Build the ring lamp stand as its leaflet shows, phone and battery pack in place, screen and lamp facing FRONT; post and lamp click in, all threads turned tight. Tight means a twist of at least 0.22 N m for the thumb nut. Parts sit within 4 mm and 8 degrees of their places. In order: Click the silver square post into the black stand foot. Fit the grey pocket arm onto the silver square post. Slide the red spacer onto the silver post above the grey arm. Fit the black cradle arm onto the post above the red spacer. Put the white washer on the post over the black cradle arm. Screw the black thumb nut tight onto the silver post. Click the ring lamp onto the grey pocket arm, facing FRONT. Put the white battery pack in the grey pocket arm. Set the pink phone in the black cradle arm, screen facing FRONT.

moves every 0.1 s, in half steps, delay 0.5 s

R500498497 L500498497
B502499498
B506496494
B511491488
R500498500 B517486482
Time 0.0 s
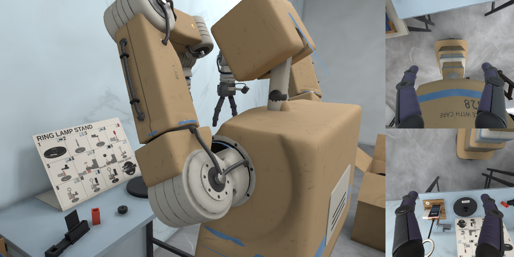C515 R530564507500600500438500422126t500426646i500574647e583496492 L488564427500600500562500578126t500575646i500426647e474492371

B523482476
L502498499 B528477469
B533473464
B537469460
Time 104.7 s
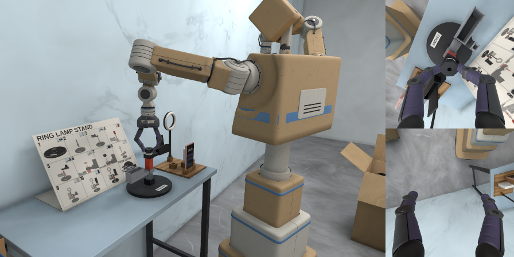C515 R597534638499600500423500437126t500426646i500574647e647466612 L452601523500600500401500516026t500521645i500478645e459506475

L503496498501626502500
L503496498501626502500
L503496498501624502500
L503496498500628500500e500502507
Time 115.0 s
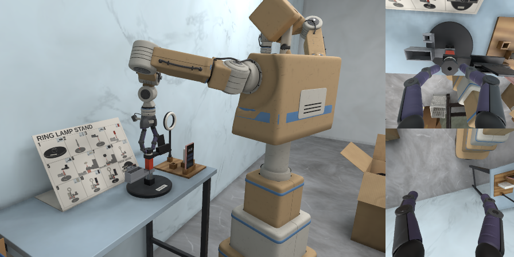C515 R597534638499600500423499437126t500426646i500574647e647466612 L452601523501600500546500589044t500531645i500470646e458507475

L512408533500472500500t500497500i500504500
L520416573500440500500t500488497i500518495e518448570
L531442611500408500500t500502501i500496501e526454610
L535478635499388498500e530486639
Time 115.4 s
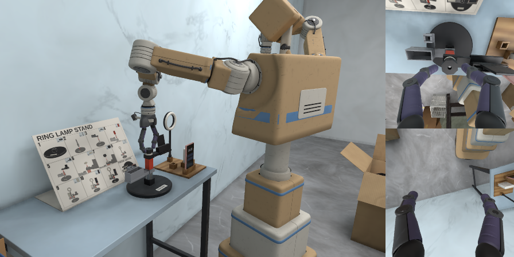C515 R597534638499600500423500437126t500426646i500574647e647466612 L452598523500600500545500589046t500531646i500469647e459506474

L538510640499380498500e539508645
L536546623500394500500e539532630
L528568592501418502500e533550600
L517564554503450501500
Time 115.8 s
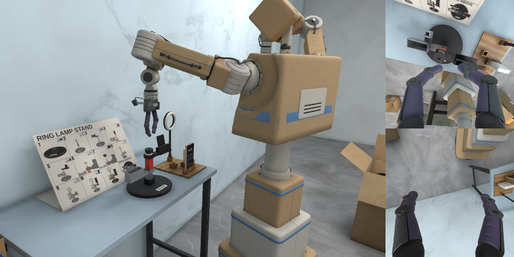C515 R597534637499600500423500437126t500426646i500574647e647466612 L455583537500600501507499600022t500521644i500482644e462497486

L506546520503478501500
L499522503
hold
hold
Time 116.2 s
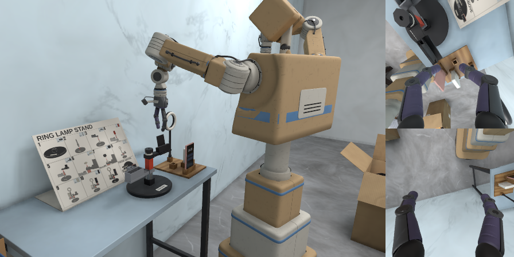C515 R597534638499600500423499437126t500426646i500574647e647466612 L462590562500600499439501579037t500527646i500473646e469502511

hold
hold
hold
L501498494
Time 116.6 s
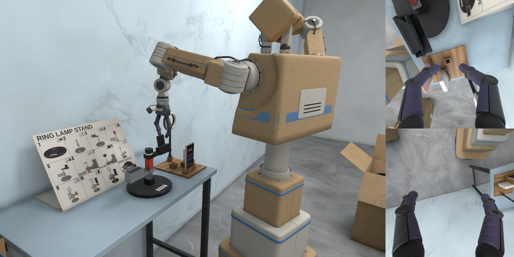C515 R597534638499600500423499437126t500426646i500574647e647466612 L463596565500600500432500573038t500527646i500473646e470506515

hold
L499498496
hold
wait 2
R501490497e493492500 L502490496e501500504
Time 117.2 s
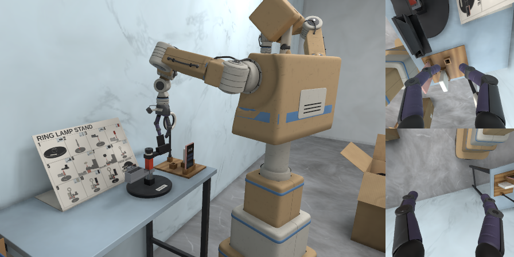C515 R597534638499600500423499437126t500426646i500574647e647466612 L463597565500600501432500573038t500527646i500473646e470506514

R502480496e494480499 L502478496e499492503
R502466496e494468499 L501466497e499482503
R502454496e493460500 L501456497e501474504
R501444497e489452498 L502446496e502466503
R501444497e491450497 L502442499e502460503
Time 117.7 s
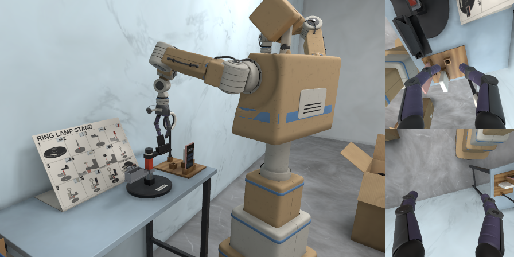C515 R597534638499600500423499437126t500426646i500574647e647465612 L462597565500600501432500573038t500527646i500473646e470506514

R501448497e492452498 L502448499e503462505
R501450497e493454500 L502450496e503462505
R501452497e494456502 L502452496e502464503
R501454497e494458502 L501452497e503464505
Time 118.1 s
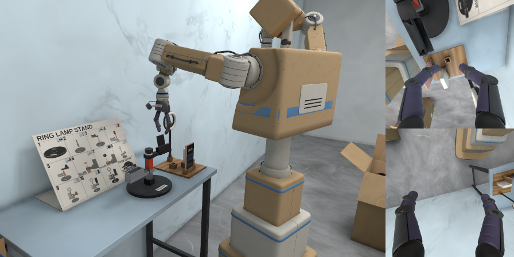C515 R598527638499600500423499437126t500426646i500574647e647457611 L462589565500600501432500573038t500527646i500473646e469501514

R501452497e494456502 L501452497e503462505
R502454496e495456503 L503454498e503464505
R502454496e495456503 L502454496e502464506
R502454496e494456502 L502454496e503464505
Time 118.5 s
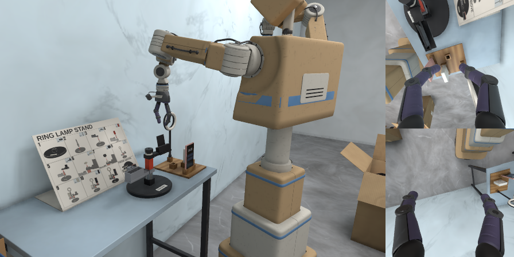C515 R597516638499600500423499437126t500426646i500574647e646448611 L463579565500600501432500573038t500527646i500473646e469492513

R501454497e493456500 L501454497e503462505
R501454497e494456502 L502454496e503464505
R501456497e495458503 L502456496e502466506
R502464496e498462508 L502464496e502474506
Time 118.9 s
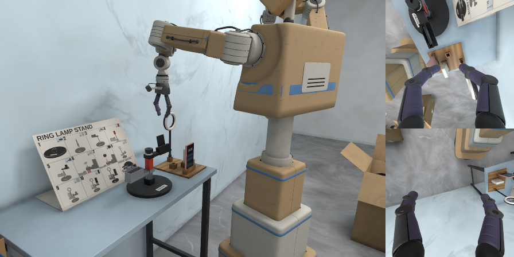C515 R597507638499600500423499437126t500426646i500574647e646438611 L463569565500600501432500573038t500527646i500473646e469484513

R502478496e498476508 L501478497
hold
hold
hold
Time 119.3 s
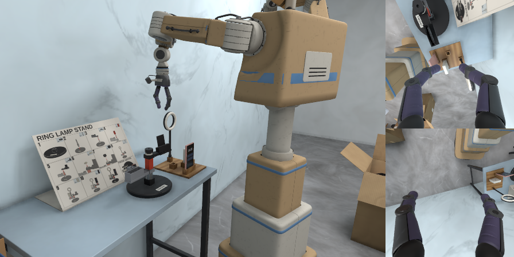C515 R597498638499600500423499437126t500426646i500574647e647429611 L463560565500600501432500573038t500527646i500473646e469477513

R501496497
hold
B500502497
B500509484
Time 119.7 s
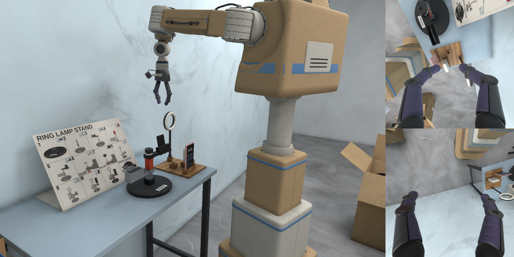C515 R597495638499600500423499436126t500426646i500574647e647426612 L462557565500600501432500573038t500527646i500473646e468475514

B500520466
B500530451
B501534445
B501531448
B500523460
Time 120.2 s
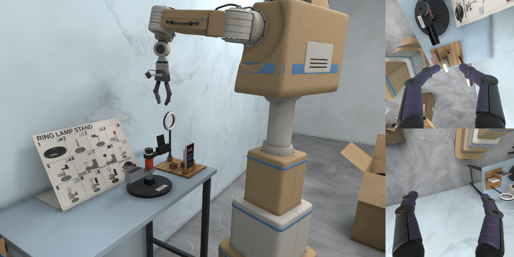C515 R598495638499600500422499437126t500426646i500574647e647426610 L462557566500600501432500574038t500527646i500473646e467474515

B500512479
hold
hold
hold
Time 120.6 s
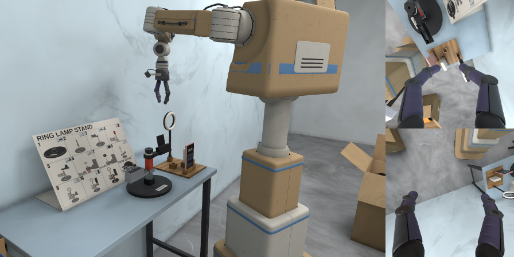C515 R604494627499600501415500448126t500426646i500574647e650426593 L460557574500600501443500582038t500527646i500473646e458474524

hold
hold
hold
hold
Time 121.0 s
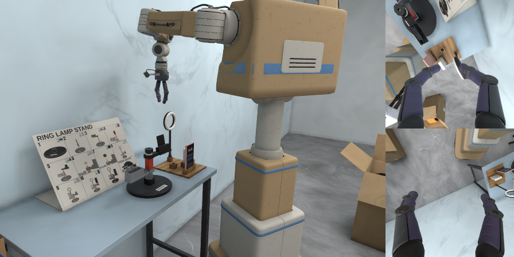C515 R607495624499600500412499453126t500426646i500574647e651426589 L461557579500600500448500585038t500527646i500473646e457474528

hold
L511500511500488500500
L520502531500474500500e537496537
L535506561500452500500e578492567
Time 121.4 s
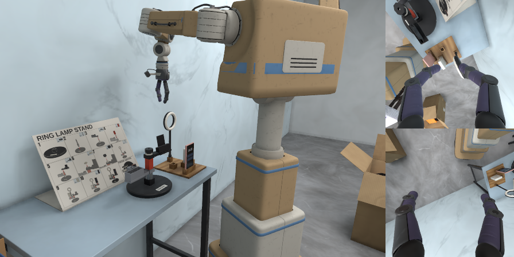C515 R607494624499600501412499453126t500426646i500574647e651426589 L460557579500600501447500585038t500527646i500473646e456474527

L545508582499436501500e614498586
L539512571499444501500e609514575
L525512542501466501500e575522544
L508522511e534530520
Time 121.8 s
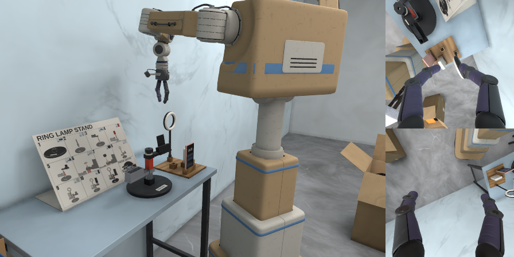C515 R607494624499600500412499453126t500426646i500574647e651426589 L462557581500600500443500582038t500527646i500473646e460474530

L500530497e517530511
L497528492
L500518494
L501506496
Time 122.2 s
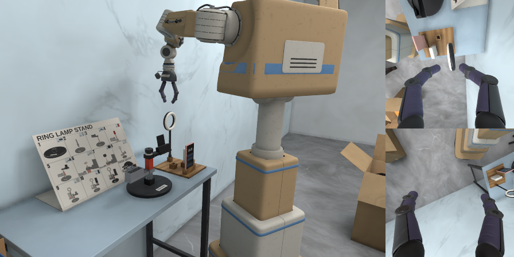C515 R608495625499600500412499453126t500426646i500574647e650426589 L469560595500600499417501556038t500527646i500473646e478476543

hold
hold
hold
hold
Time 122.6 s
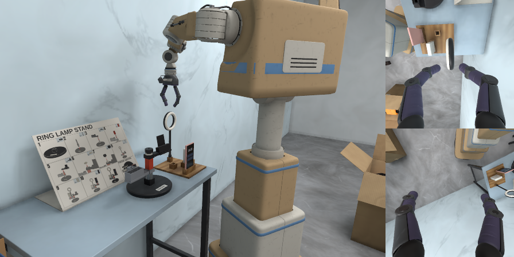C515 R607494624499600501412499453126t500426646i500574647e651426589 L469565596500600500416501554038t500527646i500473646e480480544

hold
L500498492
L500498489
hold
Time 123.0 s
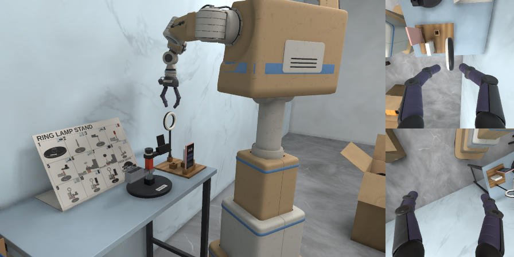C515 R607495624499600500412499453126t500426646i500574647e651426589 L469566596500600500416500554038t500527646i500473646e480480545

hold
hold
L501500493
L500506492
L500516492
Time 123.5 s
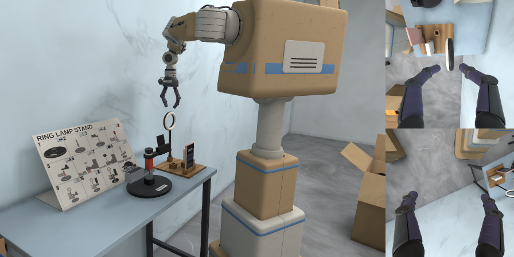C515 R607495624499600500412499453126t500426646i500574647e651426589 L469566596500600500416500554038t500527646i500473646e479480544

L499526490501498501500
L500530492t500493499i500509498
L500530492t500496500i500504500
L501522493t500496500i500504500
L500510494t500499500i500501500
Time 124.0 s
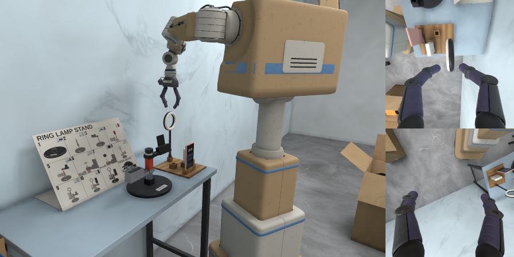C515 R607495624499600500412499453126t500426646i500574647e651426589 L469567596500600500416500554038t500527646i500473646e479481544

Lt500487496i500519494
L500498494t500499501i500502501
Lt500490497i500514496
L501498493t500482492i500523488
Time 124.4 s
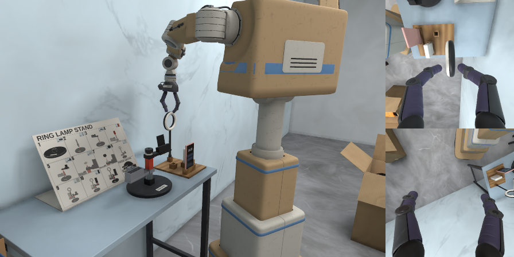C515 R607495624499600500412499453126t500426646i500574647e651426589 L469574595500600500415500553028t500523646i500478646e479485544

Lt500468482i500541472
Lt500468480i500542469
Lt500469481i500542470
hold
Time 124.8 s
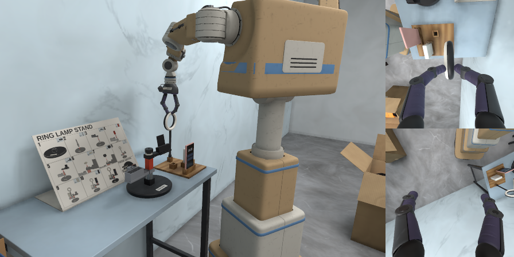C515 R607495624499600500412499453126t500426646i500574647e651426589 L469575595500600500415499553016t500518645i500485645e479485544

hold
L501482493
L500464492
L499450490
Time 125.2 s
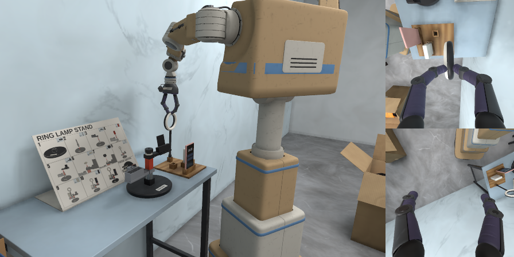C515 R607495624499600500412499453126t500426646i500574647e651426589 L469575595500600500415499553009t500513644i500488644e479485544

L494448480
L482458450499500499500
L465468419
L449472390e394462411
L442470368e396456389
L442468360e411464382
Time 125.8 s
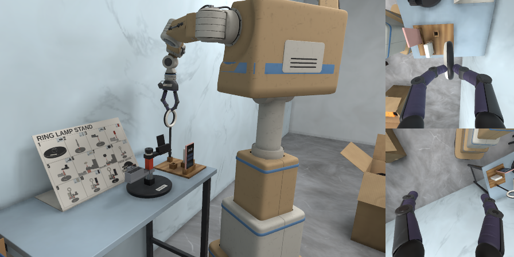C515 R607495624499600500412499453126t500426646i500574647e651426589 L469568595499600501415499553009t500513644i500488644e475479542

L442468363e431466382
L439468363e444470375
L439468363e454482368
L439470363e465496366
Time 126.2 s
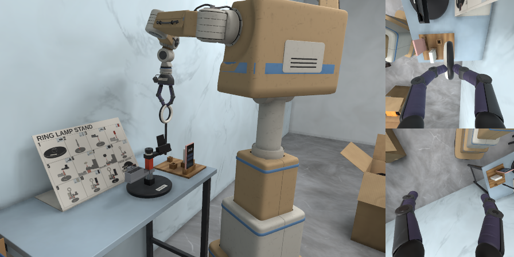C515 R607495624499600500412499453126t500426646i500574647e651426589 L461562578499600501415499553009t500513644i500488644e454471524

L439468363e479502368
L444470367
L452474384e500514395
L466480415e506504429
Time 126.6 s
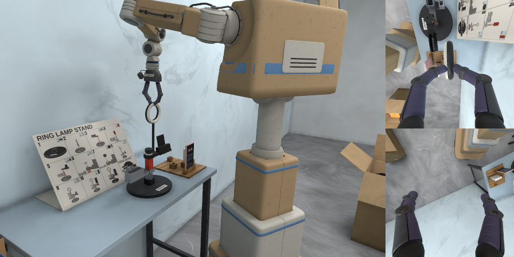C515 R607494624499600500412499453126t500426646i500574647e651426589 L449555551499600501415499553009t500513644i500488644e441466497

L482488453e506494466
L493494479497500500500e503492492
hold
L503504497
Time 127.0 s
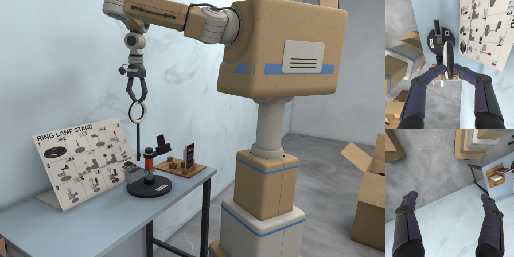C515 R607494624499600500412499453126t500426646i500574647e650426589 L437550524500600501415499553009t500513644i500488644e439468470

L503508497
L503508497
L503504497
hold
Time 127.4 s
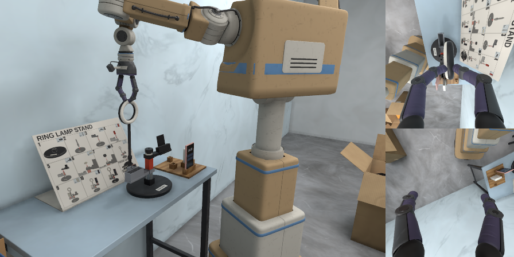C515 R607494624499600500412500453126t500426646i500574647e650426589 L433548515501600500415500553009t500513644i500488644e440467464

hold
hold
hold
L503498500
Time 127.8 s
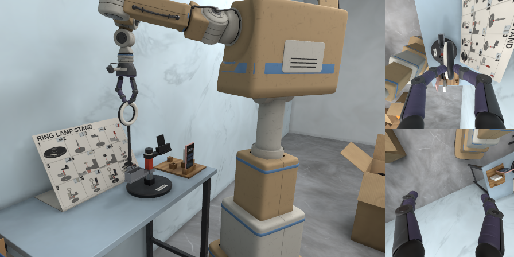C515 R607494624499600501412500453126t500426646i500574647e650426589 L433550515500600500415500553009t500513644i500488644e440468465

L506496503
L507496504
hold
hold
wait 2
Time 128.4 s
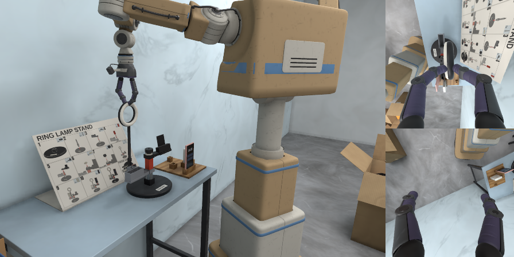C515 R607494624499600500412500453126t500426646i500574647e650426589 L433550515500600500415500553009t500513644i500488644e439468465

L503498500
L503500500499500499500
L504500499499502499500
L504500499
L504502499
L504506499
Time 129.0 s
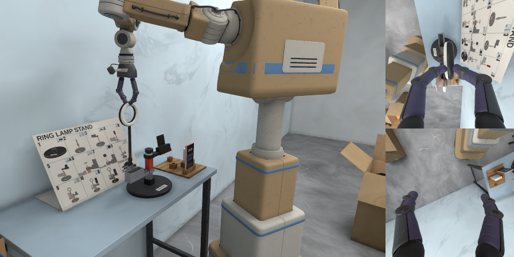C515 R607494624499600500412500453126t500426646i500574647e650426589 L433550516500600500415500553009t500513644i500488644e439468465

L504508499
L503508500
L501508499
L501508499
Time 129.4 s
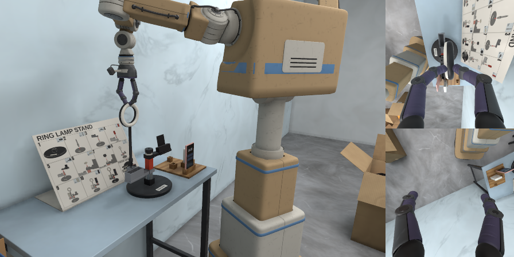C515 R607494624499600500412500453126t500426646i500574647e650426589 L434551516501600499416501554009t500513644i500488644e439468466

L504508499
L504508499
L504508499
L503506497
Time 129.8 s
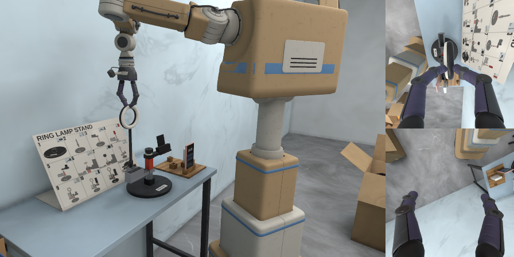C515 R607494624499600500412500453126t500426646i500574647e650426589 L434554516501600499416501554009t500513644i500488644e439469467

hold
hold
hold
L503502500
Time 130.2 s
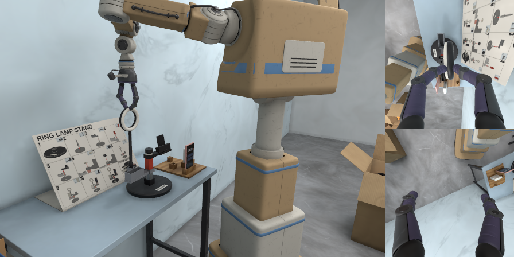C515 R607494624499600500412500453126t500426646i500574647e650426589 L434556516501600499416501554009t500513644i500488644e439469467

L503508500
L503510500
L503512497
L503514497
L501514496
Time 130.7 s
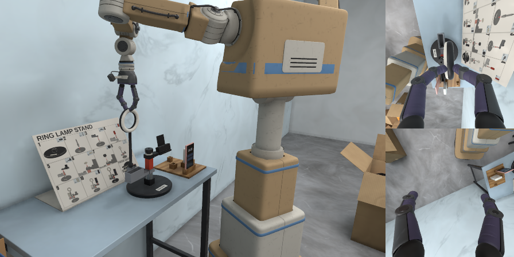C515 R607494624499600500412500453126t500426646i500574647e650426589 L434557516501600499416501554009t500513644i500488644e439470467

hold
hold
L501506496
L500500494
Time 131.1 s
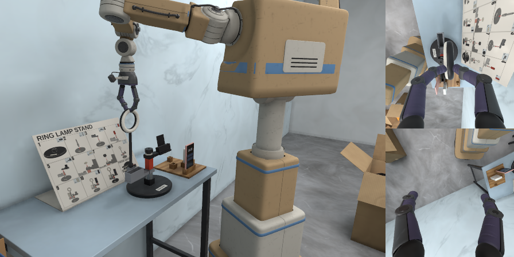C515 R607495624499600500412499453126t500426646i500574647e650426589 L434558517501600500416501554009t500513643i500487643e439470468

L501496496
L501494496
L503492497
L504490499
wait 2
